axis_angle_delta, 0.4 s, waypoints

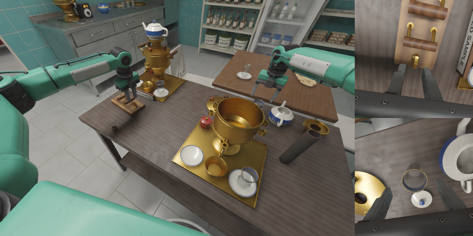R 798 -238 841, 1 1 -100, -34 -94 -1, 80. L 645 408 818, 0 1 -100, 93 -38 0, 30. Base. Head 15 46. Camera 134 22 1278, 67 18 -72, 26 -96 0

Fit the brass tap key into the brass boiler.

right position: 0.0 0.0 0.0
left position: 0.4 0.0 -5.0; rotation: -0.10 0.12 -0.99 0.9
base: 0.0 0.0 0.0
